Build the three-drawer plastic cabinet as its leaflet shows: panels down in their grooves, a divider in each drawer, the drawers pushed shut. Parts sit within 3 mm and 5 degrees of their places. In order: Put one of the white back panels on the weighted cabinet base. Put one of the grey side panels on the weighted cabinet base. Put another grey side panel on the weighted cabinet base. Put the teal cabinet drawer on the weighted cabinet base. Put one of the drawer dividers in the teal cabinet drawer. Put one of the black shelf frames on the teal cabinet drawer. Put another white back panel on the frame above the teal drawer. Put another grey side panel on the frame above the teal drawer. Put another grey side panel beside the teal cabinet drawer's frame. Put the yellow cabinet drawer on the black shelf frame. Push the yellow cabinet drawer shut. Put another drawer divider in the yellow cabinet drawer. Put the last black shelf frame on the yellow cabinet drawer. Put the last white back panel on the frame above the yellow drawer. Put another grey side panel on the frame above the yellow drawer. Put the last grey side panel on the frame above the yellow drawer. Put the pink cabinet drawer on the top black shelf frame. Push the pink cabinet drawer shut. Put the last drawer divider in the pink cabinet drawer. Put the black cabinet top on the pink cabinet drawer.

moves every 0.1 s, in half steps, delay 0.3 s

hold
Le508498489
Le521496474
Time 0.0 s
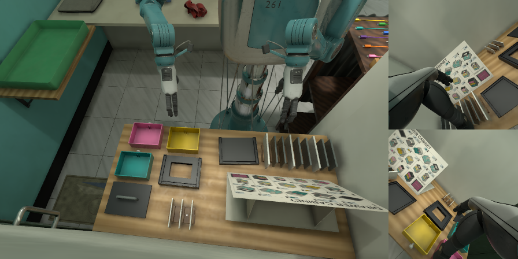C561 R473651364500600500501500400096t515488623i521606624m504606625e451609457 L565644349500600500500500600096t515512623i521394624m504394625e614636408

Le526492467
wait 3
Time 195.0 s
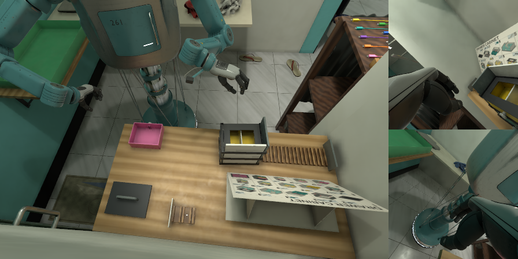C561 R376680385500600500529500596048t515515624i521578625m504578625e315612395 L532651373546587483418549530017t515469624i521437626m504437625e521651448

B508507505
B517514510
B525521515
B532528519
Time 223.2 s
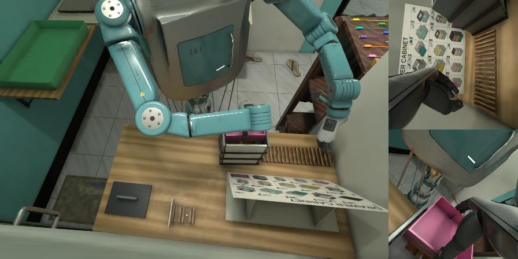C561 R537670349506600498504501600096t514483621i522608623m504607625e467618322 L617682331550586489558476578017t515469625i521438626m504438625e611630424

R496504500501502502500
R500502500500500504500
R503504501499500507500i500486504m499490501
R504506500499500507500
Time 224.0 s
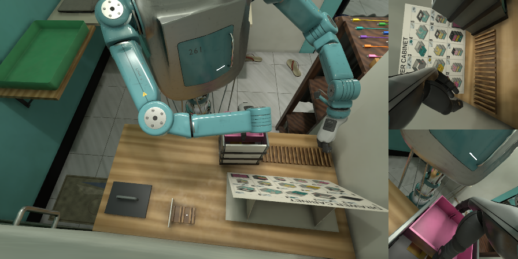C561 R536673349502600498505502600096t516485622i522609622m504608625e468619323 L617682331550586489558476578017t515469625i521438626m504438625e611630424

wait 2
R500504500t499508502i500492503m500494501
Rt500501500i500499500m500499500
Rt500499500i500501500m500501500
Rt500499500i500501499m500502499
Rt500499500i500502499m500502499
Rt500499500i500502498m500503498
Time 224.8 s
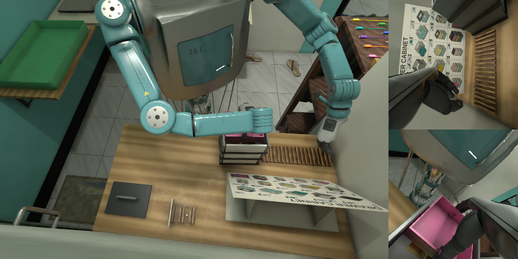C561 R537673349501600498504502600096t516484621i522611622m504609624e469619324 L617682331550586489558476578017t515469625i521438626m504438625e611630424

Rt500494497i500508494m500509494
Rt500492494i500509494m500511493
Rt500495496i500506496m500511493
Rt500500499i499501500m500502499
R499496498498500501500t502502501i499497502m500496503
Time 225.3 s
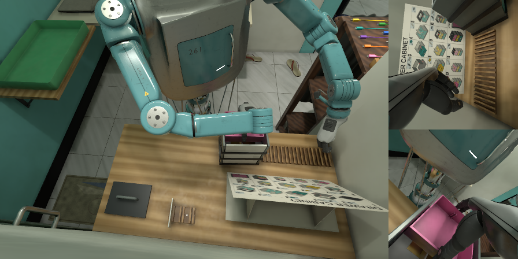C561 R537674349501600498505502600096t515481620i522614619m504612622e469619324 L617682331550586489558476578017t515469625i521438626m504438625e611630424

R498490496495498503500t502502501i500496503
R500488496490498503500i500495503
R500490500487500502500i500497502m500498501
R501492502487500502500
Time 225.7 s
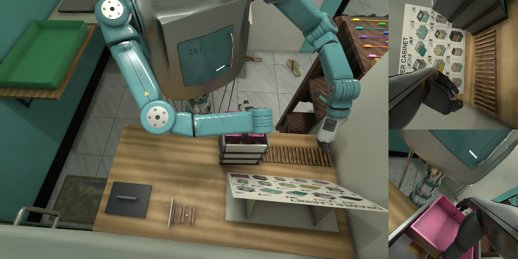C561 R537674349501600498504502600096t516477617i521619616m504619618e469619324 L617682331550586489558476578017t515469625i521438626m504438625e611630424

R501494502487500502500e504482494
R501494502487500500500
R501494502487500500500
R498496501487500500500
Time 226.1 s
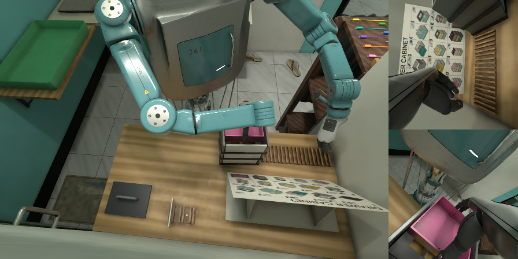C561 R537671348499599490504510599096t517478618i521615619m504616620e470616323 L617682331550586489558476578017t515469625i521438626m504438625e611630424

R500496500487500502500
R500496491489500501500
R499496480
R498500472
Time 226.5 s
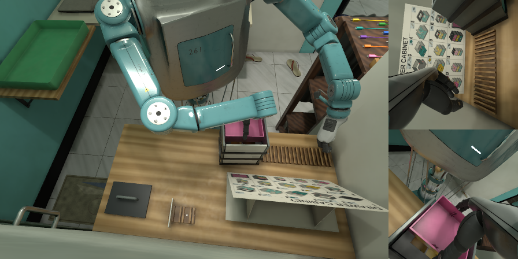C561 R537670348499598480504520598096t517478618i521615619m504615620e471613322 L617682331550586489558476578017t515469625i521438626m504438625e611630424

R499500470
R500500473
R501498479
R500498487
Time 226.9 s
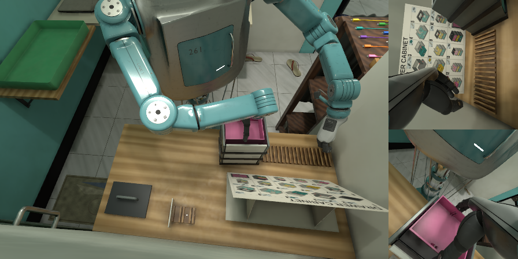C561 R537670344499597475503525597096t517478618i521615619m504616620e471612321 L617682331550586489558476578017t515469625i521438626m504438625e611630424

R499500494
hold
R499502498
hold
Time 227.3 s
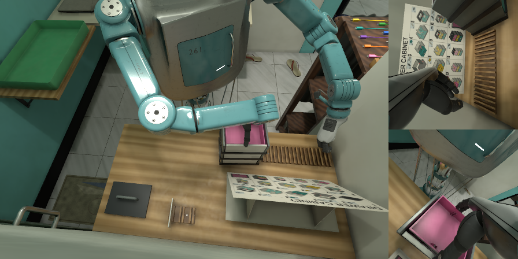C561 R537669340499597476504524597096t517478618i521615619m504616620e470611321 L617682331550586489558476578017t515469625i521438626m504438625e611630424

hold
R501490506
R500478513500502500500t498501500i500499500
R494464514502508499500t498507504
R483458506504516498500t498510505i500499500
R467458487505522496500t499510505i500501500
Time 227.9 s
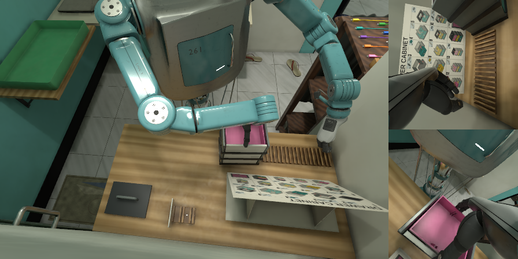C561 R536669340499597475504525597096t517478618i521615619m504616620e470611321 L617682331550586489558476578017t515469625i521438626m504438625e611630424

R454462469505528493500t500509504
R441470451505532493500t500510502e411488472
R435480438506534495500t500509501
R433490430506534495500
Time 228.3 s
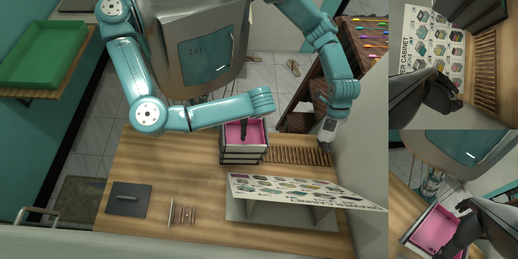C561 R533661341498597477514523596096t515486622i521614619m504615620e464609318 L617682331550586489558476578017t515469625i521438626m504438625e611630424

R433500430506534495500t500501500
R435512429506536495500t500497500
R438520428505536496500t500497500
R441528428505534496500t500499500
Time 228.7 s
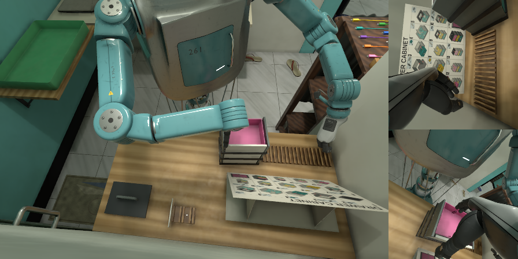C561 R520656329498598482538518591096t515497624i521615619m504615620e444607313 L617682331550586489558476578017t515469625i521438626m504438625e611630424

R443532432503534496500t500501500
R444538434503536496500e441502515
R444540434503536496500
R445542436503536496500
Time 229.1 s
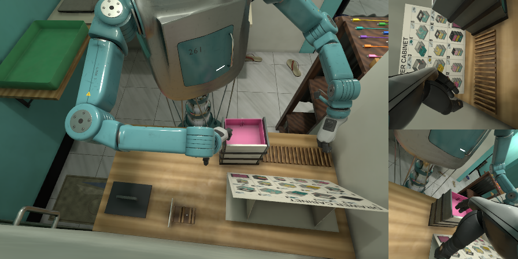C561 R506660314498599486561512579096t515495624i521615619m504615620e427609315 L617682331550586489558476578017t515469625i521438626m504438625e611630424

R447544437503534496500
R448546438503534496500
R450544442504536498500t500489497i500498501
R449544445504536498500t500494498i500495502m500498500
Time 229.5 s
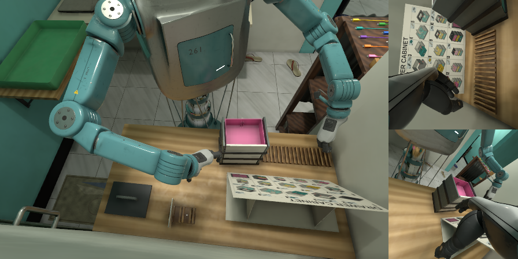C561 R494668300497599489580509560096t515496624i521615619m504615620e415610319 L617682331550586489558476578017t515469625i521438626m504438625e611630424

R448544447503536496500t500492498i500496502m500498501
R452544450505536496500t500502501i500492504m500492504
R453544454505536496500t500506502i500490505m500489505
R454546456503536496500i500490504m500489504
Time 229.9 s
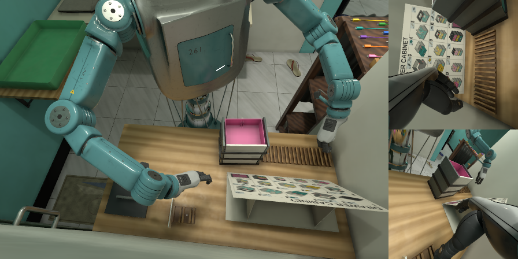C561 R483678288497600493592505538096t515490623i521614620m504615620e410613322 L617682331550586489558476578017t515469625i521438626m504438625e611630424

R456550459504534498500t500505501i500490502m500490502e497512508
R464552466504532498500i500491500m500489500
R472552474503528496500t500502500i500488500m500488500
R482546486501520497500t500503500i500488500m500488500
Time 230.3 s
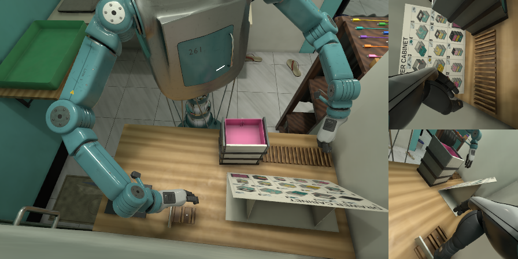C561 R473687278499600497599502512096t515493624i521604625m504605625e407617325 L617682331550586489558476578017t515469625i521438626m504438625e611630424

R493536495502512499500t500508500i500487500m500488500
R499520498500504500500t500512500i500488500m500488500
R500508500t500511500i500488500m500488500
R500502500t500511500i500488500m500488500
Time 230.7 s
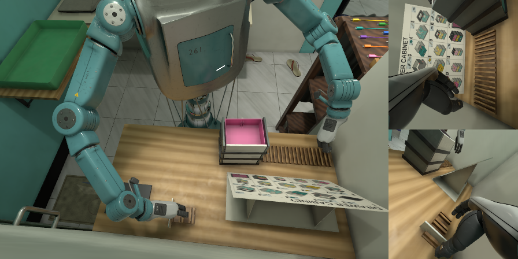C561 R467698273501600500600499492079t515497625i521590625m504591625e409621326 L617682331550586489558476578017t515469625i521438626m504438625e611630424

Rt500510500i500488500m500488500
Rt500510500i500488500m500488500
Rt500510500i500490500m500488500
Rt500511500i500495500m500495500
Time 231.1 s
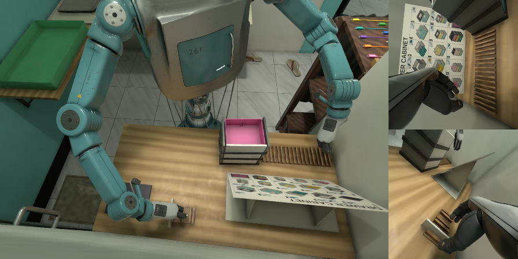C561 R466701273501600500600499490051t515509625i521575625m504577625e410622327 L617682331550586489558476578017t515469625i521438626m504438625e611630424

Rt500511500i500497500m500495500
Rt500512500
Rt500505498i500494498m500496499
Rt500502500i500499500m500499500
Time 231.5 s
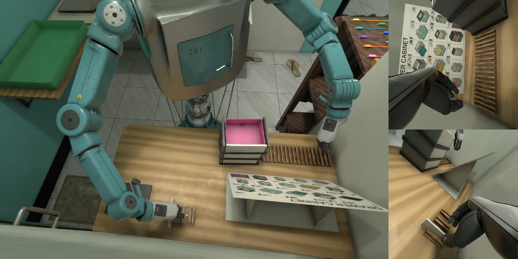C561 R467701273501600500600499490027t515521625i521562625m504563625e410622327 L617682331550586489558476578017t515469625i521438626m504438625e611630424

R498506501t500502499i500499500m500499500
R495518503500502500500t501509498i500497499m500498499
R495528503t500502500i500501500m500501500
R496530502t500504499i500498499m500499499
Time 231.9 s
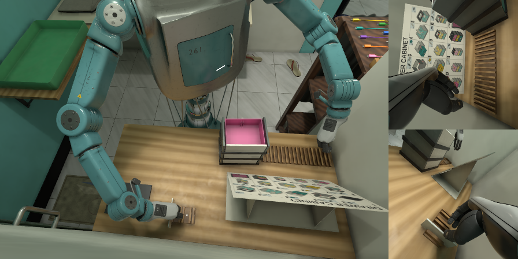C561 R466701273501600500600499491014t515531624i521558624m504560625e410622327 L617682331550586489558476578017t515469625i521438626m504438625e611630424

R500528500t499497501i500501501m500499501
R500524500t499502501i500498501m500496501
R500516500i500498501
R500508500t500503501i500496500m500495500
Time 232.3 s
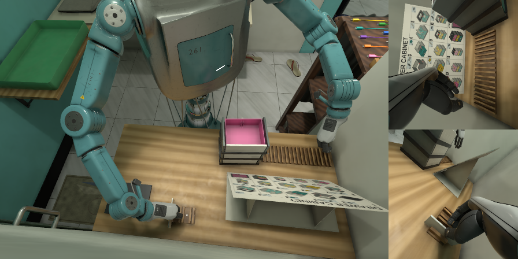C561 R465705273501600500599499490010t516535623i521559625m504560625e411625328 L617682331550586489558476578017t515469625i521438626m504438625e611630424

Rt500499500i500495500m500494500
Rt500499500i500495500
Rt500502500i500497500m500499500
Rt501509498i500497498m500499498
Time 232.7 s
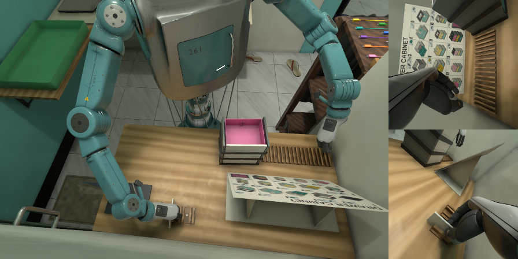C561 R466709273501600500599499490006t515535625i521556625m504556626e414627328 L617682331550586489558476578017t515469625i521438626m504438625e611630424

Rt502515496i500495497m501498498
Rt502517494i499492496m501495497
hold
R503496501m500494497
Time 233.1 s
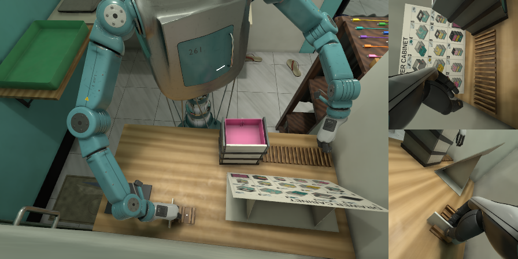C561 R466709273501600500599499490002t515536625i521552625m504553625e414627328 L617682331550586489558476578017t515469625i521438626m504438625e611630424

R503480501t501515495
R503462501
R508446507
R517440521502498499500e462462496
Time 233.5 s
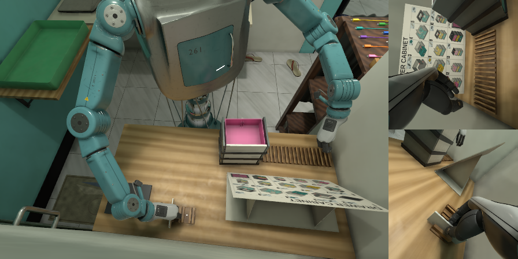C561 R465709273500600500599500490000t515538624i520552625m505552625e414627328 L617682331550586489558476578017t515469625i521438626m504438625e611630424

R532438538
R548438553503498501500
R557440563503496501500
R562442568504496500500
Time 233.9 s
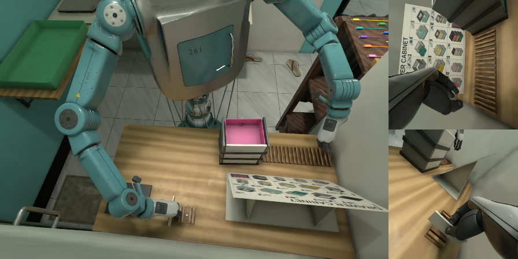C561 R467699275501600500600499490000t515538624i520552625m504552625e407621327 L617682331550586489558476578017t515469625i521438626m504438625e611630424

R563442570504498500500
R563442570504498500500
R560440569504498500500
R561436566504500500500
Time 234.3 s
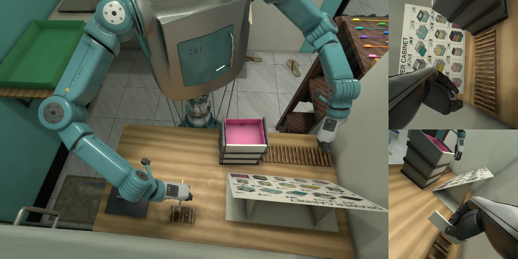C561 R479686287500600501600500492000t515538624i520552625m504552625e402614327 L617682331550586489558476578017t515469625i521438626m504438625e611630424

R560434564504500500500e520484481
R561434562504500500500
R563436561504500500500
R565440562504502500500
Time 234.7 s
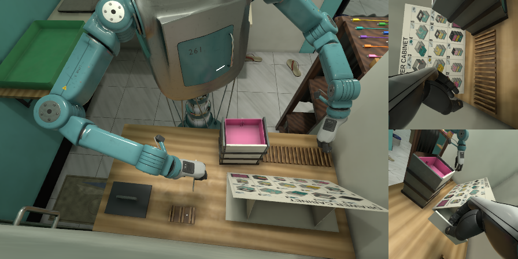C561 R492673302500600504600501493000t515538624i520552625m504552625e403611325 L617682331550586489558476578017t515469625i521438626m504438625e611630424

R569446564504500500500
R573454565
R578464565504498498500i500491496m500495498
R580474566
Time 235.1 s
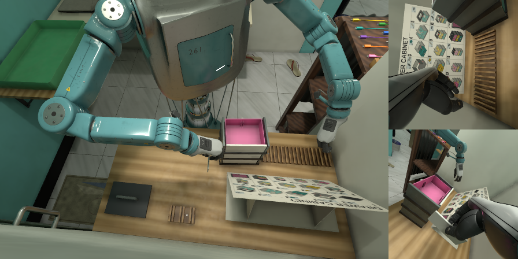C561 R505660315499600506600501493000t515538624i520552625m504552625e410609320 L617682331550586489558476578017t515469625i521438626m504438625e611630424

R581490563504498498500e589510486
R577502558
R563518547501498497500
R546530536
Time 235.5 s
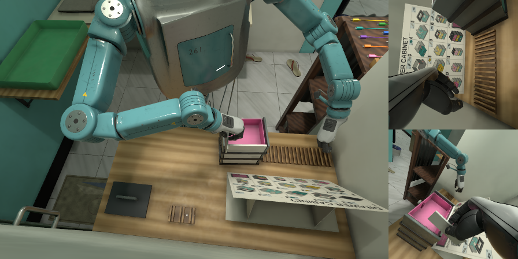C561 R521652329499600508600501494000t515538624i521552625m504552625e426611316 L617682331550586489558476578017t515469625i521438626m504438625e611630424

R526536521
R511532508
R504522503
hold
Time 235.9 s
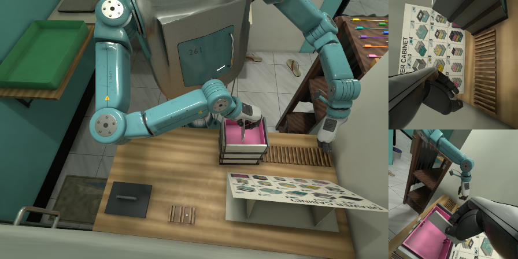C561 R535655339500600509600500495000t515538624i521552625m504552625e441615316 L617682331550586489558476578017t515469625i521438626m504438625e611630424

hold
hold
hold
R500502500499498498500
